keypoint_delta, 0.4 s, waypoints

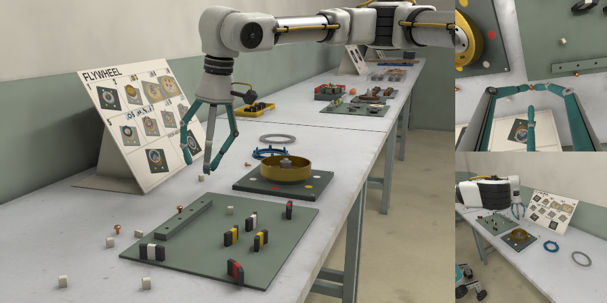R -45 294 961, -12 99 7, -88 -7 -48, 34, tips 0 -11 200, 11 7 200, -40 23 200. Base. Camera 356, 0 26 96, 100 0 0

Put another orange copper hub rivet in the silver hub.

R584473527511500483507500531t500503499i498496499m500500500 B500500500
